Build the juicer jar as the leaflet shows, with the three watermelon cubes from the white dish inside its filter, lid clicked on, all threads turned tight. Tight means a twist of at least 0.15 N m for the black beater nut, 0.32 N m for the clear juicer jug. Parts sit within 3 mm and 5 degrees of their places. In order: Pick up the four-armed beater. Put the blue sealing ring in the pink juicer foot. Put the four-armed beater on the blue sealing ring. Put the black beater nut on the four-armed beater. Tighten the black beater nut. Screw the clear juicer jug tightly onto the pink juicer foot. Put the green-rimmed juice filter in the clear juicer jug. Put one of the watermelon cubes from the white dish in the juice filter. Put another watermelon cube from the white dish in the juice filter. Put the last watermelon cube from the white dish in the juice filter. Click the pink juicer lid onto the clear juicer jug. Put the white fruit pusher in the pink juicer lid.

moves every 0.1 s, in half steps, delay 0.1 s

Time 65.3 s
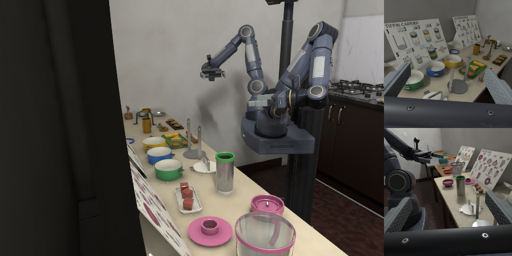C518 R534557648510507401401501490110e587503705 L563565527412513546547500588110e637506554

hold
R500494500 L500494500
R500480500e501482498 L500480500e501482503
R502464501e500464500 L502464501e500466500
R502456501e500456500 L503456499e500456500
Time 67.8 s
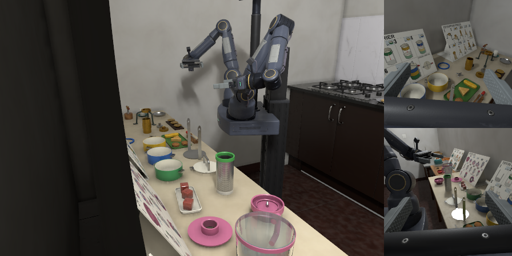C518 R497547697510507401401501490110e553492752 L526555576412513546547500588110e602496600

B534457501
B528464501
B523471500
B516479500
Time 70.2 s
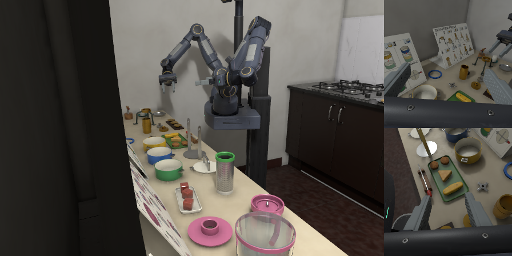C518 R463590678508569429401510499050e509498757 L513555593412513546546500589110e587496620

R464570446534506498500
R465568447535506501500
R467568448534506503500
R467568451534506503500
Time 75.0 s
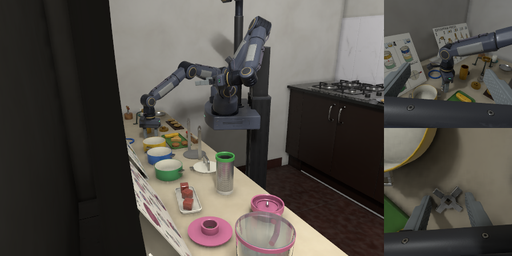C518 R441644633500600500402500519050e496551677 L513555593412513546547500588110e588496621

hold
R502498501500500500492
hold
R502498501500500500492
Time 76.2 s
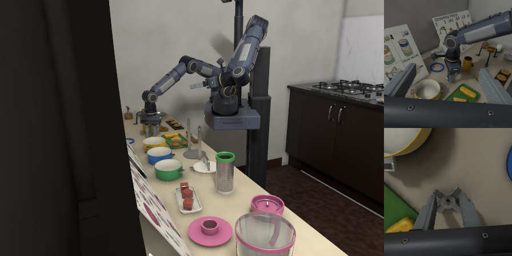C518 R442636640495600497403496525033e499538680 L501564598416529545549507587087e582493619

R512446570492514509500 L431552537477504480500
R514446578491516511500 L429554540475504479492
R515448583491516511500 L429554540475504479500
R515450588491518511500 L430554543476506478492
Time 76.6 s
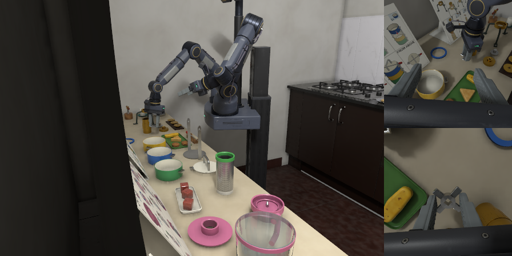C518 R445625657487599490407491537033e505518689 L485576606423549541554515583071e575491616

R514452585491518511500 L431552544476506478500
R515450588489516510500 L429552545475506479492
R516452591489516510500 L429552545477506480500
R514454592489518510500 L428554542478508479492
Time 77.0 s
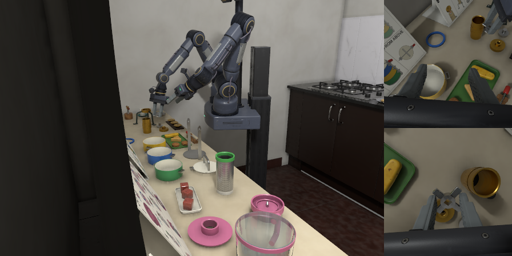C518 R448616673478596485413488547033e511503704 L471587614433565536560519578062e560490610

R513454594487518509500 L427554539478508479500
R513454594487516509500 L426554541478508479492
R513456594487516509500 L427554539478510479500
R515458595487516509500 L427554536480510480492
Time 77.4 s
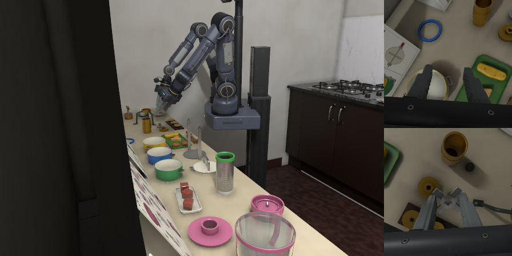C518 R451605696468592478422487561033e518493723 L453601624450582527570520569039e534490610

R514460592486516507500 L426554534481510478500
R512460596485516509500 L425554532481510478500
R511462595486516507500 L427554529482510479500
R513462591486514507500 L430554524484510480500
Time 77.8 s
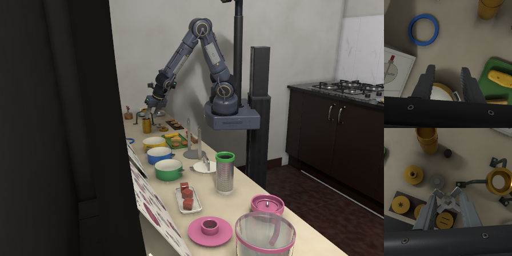C518 R453596716460587473430490571033e527488745 L437613630466592519578516560038e508496625

R511462590486514507500 L430554520484510480500
R510462592486514507500 L428556516484510480500
R511464590484514506500 L430556510484510480500
R510466585484514506500 L432556506487510480500
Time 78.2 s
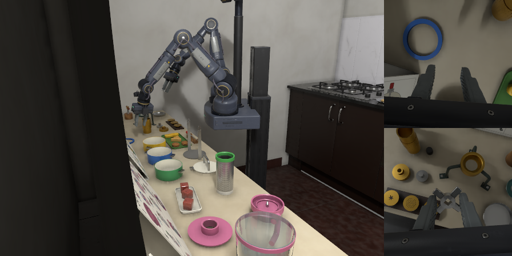C518 R456588736452581467439496579033e540488761 L421626633483598509585510552038e487511641

R510468577487512506500 L432558502487510480500
R507470566490510505500 L436556497489510481500
R505478548492508505500 L447550494491510485500
R503486528494504501500 L458540492493508488500
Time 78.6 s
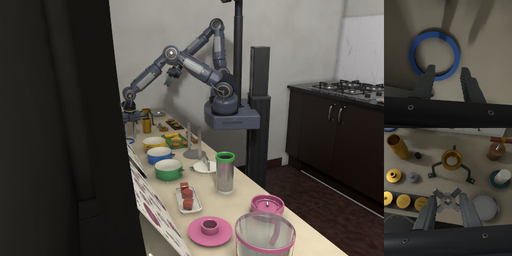C518 R457583749447577464444500583033e549489767 L408637633497600502589502545038e473532648

R502494511497502501500 L474526493495504492500
L486514496496502495500
R503498499 L495504497
hold
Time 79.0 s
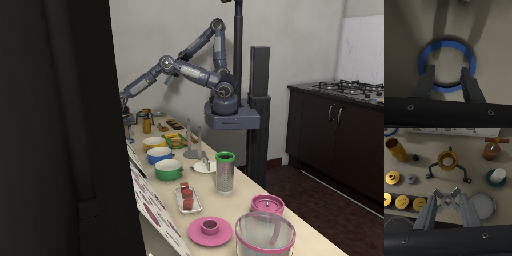C518 R457583750446576464445500583033e550489767 L405641632501600500590499544038e470540648

hold
hold
hold
L502500501
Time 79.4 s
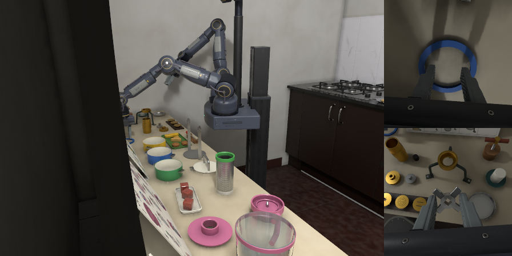C518 R457583750446576464445500583033e550489767 L405641632501600500590500544038e470540648

hold
R502498497
hold
hold
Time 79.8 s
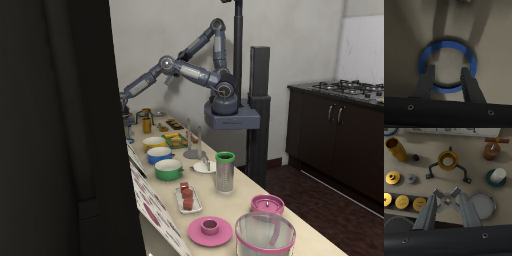C518 R457583750446576464445500583033e550489767 L405641632500600500590500544038e470540648

hold
L501500498
L502504497
L503510495
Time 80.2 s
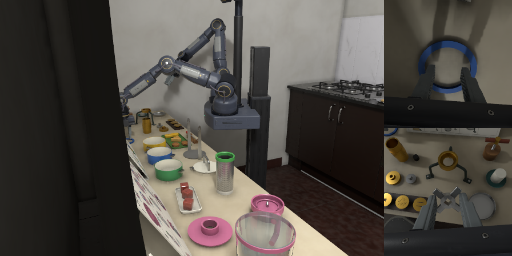C518 R457583749446576464445500583033e550489767 L405641632500600500590500544038e470540647

L502512497
L501510498
L501508498501500503519
hold
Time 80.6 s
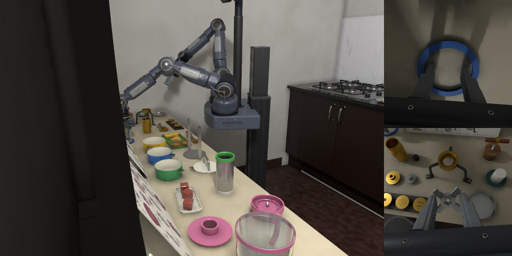C518 R457583750446576464445500583033e550489767 L405644632500600500590500544038e469542647

hold
hold
hold
hold
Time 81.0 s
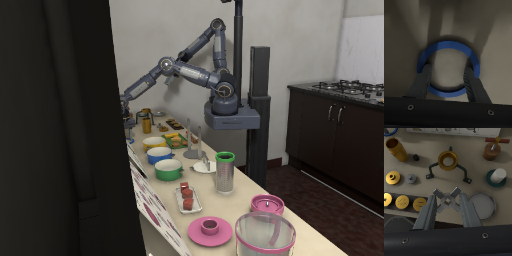C518 R457583749446576464445500583033e550489767 L405644632499600500590501544053e469542647

hold
L503492499
L504484500
L508470503503498502500
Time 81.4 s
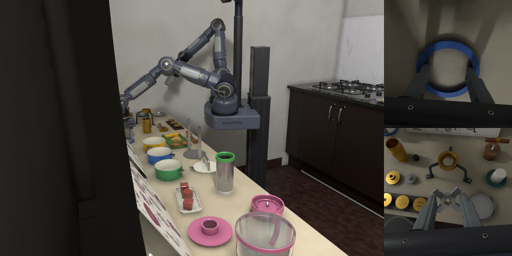C518 R457583749446576464445500583033e550489767 L406642632499600500590501544053e470540647

L511454505504496505500
L521438509506492509500
L532426513510490511500
L542424515511490512500e549416501
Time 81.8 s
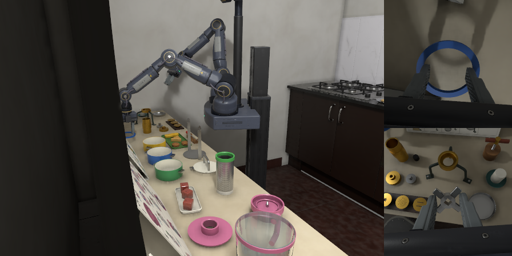C518 R457583749446576464445500583033e550489767 L411628634492600506587504550053e476527647

L550426515511488512500
L555428514513486513500
L559428512515486514500
L563430505515486514500
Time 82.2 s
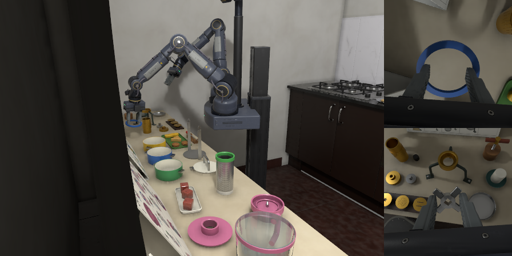C518 R457583749446576464445500583033e550489767 L421615637482597513581507558053e491508644

L563434502515486514500
L564432496518486516500
L565432492521484516500
L565436484521484516500
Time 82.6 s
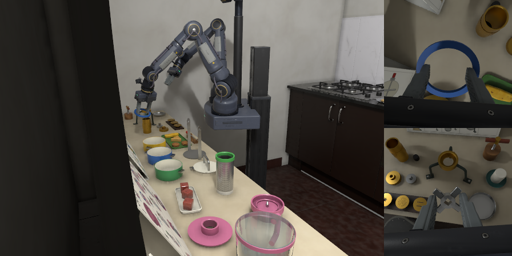C518 R457583749446576464444500583033e550489767 L435600636468592523573508568053e511493633

L561436482521484516500
L561436479522484514500
L557438482522486514500
L549446486520488513500
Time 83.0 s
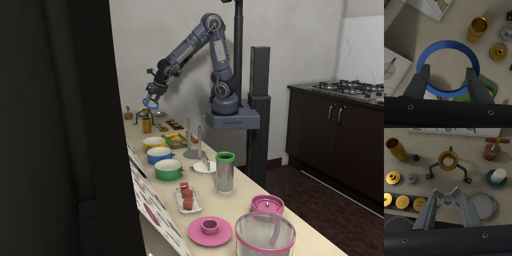C518 R457583749446576464445500583033e550489767 L449585632453582534563504578053e534488618

L540454490518490509500
L528470497511494505500
L517484499507496504500
L507492500
